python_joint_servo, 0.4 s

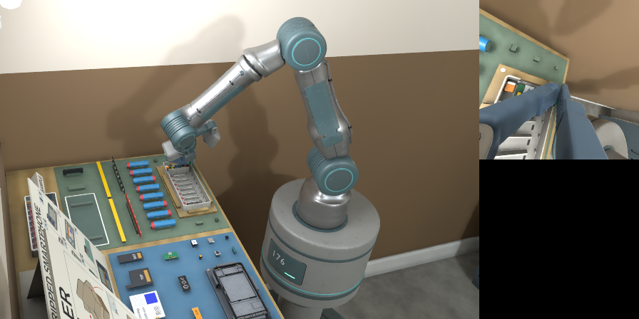R joints 34 19 119 -41 65 -82, 277 -346 39, -51 -37 -78, -85 37 39, 2. Torso joints 36. Base. Camera 1198 658 958, -63 -55 -55, -71 69 13
arm.servo_j([0.597, 0.326, 2.072, -0.715, 1.131, -1.432])
arm.gripper.move(0.002)
torso.move(0.036)
base.move(0.000, 0.000, 0.000)

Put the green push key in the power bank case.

arm.servo_j([0.622, 0.333, 2.048, -0.659, 1.138, -1.482])
arm.gripper.move(0.000)
